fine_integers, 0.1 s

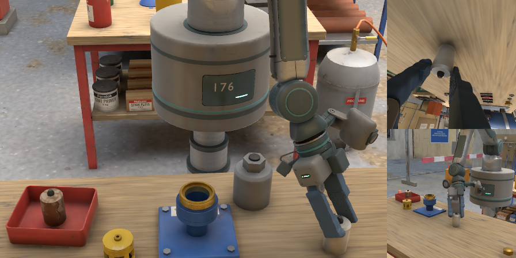R 676 53 63, 43 33 -84, -61 79 0, 43. Camera 1311 -430 721, -82 24 -53, 28 96 0
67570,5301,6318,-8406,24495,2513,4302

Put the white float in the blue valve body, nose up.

67583,5308,6312,-8409,24495,2511,3807
